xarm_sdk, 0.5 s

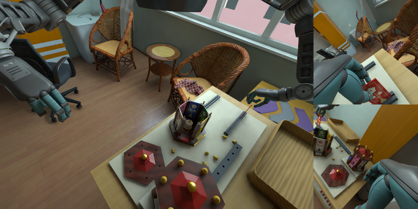R 571 -339 1146, 0 0 -100, 50 87 0, 63, tips 15 8 124, 23 86 125, 6 86 126, -10 40 66. L 295 498 914, -8 -7 -99, 77 63 -11, 19, tips 15 -30 124, 24 -63 125, 6 -64 125, -10 -40 66. Base. Camera 820 -97 1438, -68 7 -73, 3 100 7
right.set_servo_cartesian([571.4, -339.3, 1145.8, 180.0, 0.0, 150.1])
right.set_gripper_position(557)
right.move_thumb(15.2, 8.0, 124.1)
right.move_index(23.4, 85.6, 125.5)
right.move_middle(6.0, 86.2, 125.5)
right.move_ring(-9.9, 39.9, 65.9)
left.set_servo_cartesian([295.0, 498.4, 914.2, -173.8, -0.1, 129.2])
left.set_gripper_position(164)
left.move_thumb(14.6, -30.0, 124.2)
left.move_index(23.8, -63.4, 125.5)
left.move_middle(6.0, -63.6, 125.0)
left.move_ring(-10.3, -40.5, 65.8)
base.move(0.0, 0.0, 0.0)

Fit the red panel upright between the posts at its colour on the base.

right.set_servo_cartesian([571.4, -338.9, 1145.6, 180.0, -0.1, 150.1])
right.set_gripper_position(553)
right.move_thumb(14.5, 8.2, 124.0)
right.move_index(23.3, 85.8, 125.5)
right.move_middle(5.9, 86.0, 125.5)
right.move_ring(-9.9, 39.9, 66.0)
left.set_servo_cartesian([295.8, 498.9, 913.4, -173.9, -0.1, 129.2])
left.set_gripper_position(78)
left.move_thumb(14.7, -35.0, 124.2)
left.move_index(23.8, -57.4, 125.5)
left.move_middle(6.0, -59.6, 124.9)
left.move_ring(-10.3, -40.5, 65.9)
base.move(-0.1, -0.1, 0.0)
